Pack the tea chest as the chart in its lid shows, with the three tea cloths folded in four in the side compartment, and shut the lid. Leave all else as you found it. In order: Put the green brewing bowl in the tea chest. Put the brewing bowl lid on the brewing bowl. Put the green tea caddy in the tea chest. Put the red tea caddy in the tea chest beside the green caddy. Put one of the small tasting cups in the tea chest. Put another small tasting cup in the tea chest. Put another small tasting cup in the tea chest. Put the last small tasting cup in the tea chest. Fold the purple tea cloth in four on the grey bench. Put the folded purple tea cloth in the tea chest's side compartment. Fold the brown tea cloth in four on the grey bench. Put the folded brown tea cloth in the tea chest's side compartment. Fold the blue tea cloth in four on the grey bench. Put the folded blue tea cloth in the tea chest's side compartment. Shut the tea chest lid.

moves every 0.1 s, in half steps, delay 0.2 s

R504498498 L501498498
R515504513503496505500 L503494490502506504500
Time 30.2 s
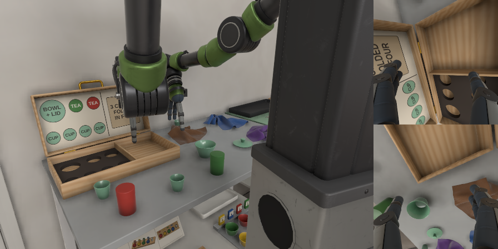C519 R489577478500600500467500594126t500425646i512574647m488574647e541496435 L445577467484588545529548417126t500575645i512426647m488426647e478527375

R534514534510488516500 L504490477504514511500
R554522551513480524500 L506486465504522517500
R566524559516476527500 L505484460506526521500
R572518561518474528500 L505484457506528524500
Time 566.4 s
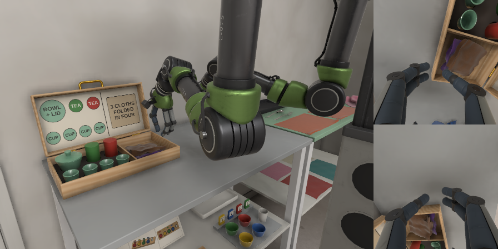C519 R520575482495600507555508417024t500479645i512520647m488520646e607541423 L479575449494600507427491568024t500521646i512480647m488480647e525541355

B500438500
B499435500
B499433499
B499433499
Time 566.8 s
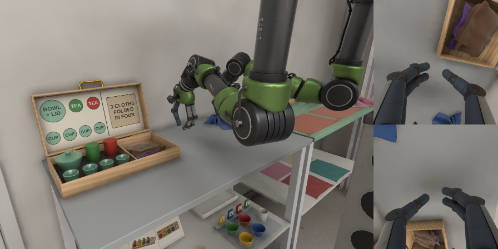C519 R540575497495600507555508417024t500479645i512520647m488520646e626541439 L499575465494600507427491568024t500521646i512480647m488480647e544541370

B500434500
B500437500
B500442500
B499447500
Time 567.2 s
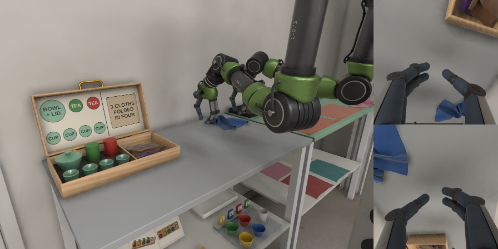C519 R562575515495600507555508417024t500479645i512520647m488520646e648541456 L522575483494600507428491568024t500521646i512480647m488480647e566541387

B499453500
B500461500
B500470500
B500479500
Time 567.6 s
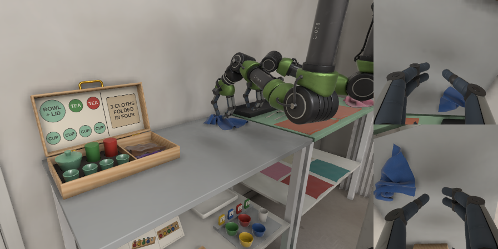C519 R581575530495600507555508417024t500479645i512520647m488520646e667541471 L540575497494600507428491568024t500521646i512480647m488480647e585541402

B500489500
hold
hold
hold
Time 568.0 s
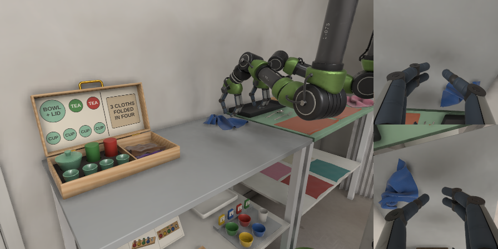C519 R589575536495600507555508417024t500479645i512520647m488520646e674541477 L548575504494600507428491568024t500521646i512480647m488480647e592541408

hold
hold
hold
R504508524498502499500t500492500i500508500m500509500 L506508528498504499500t500508500i500492500m500492500
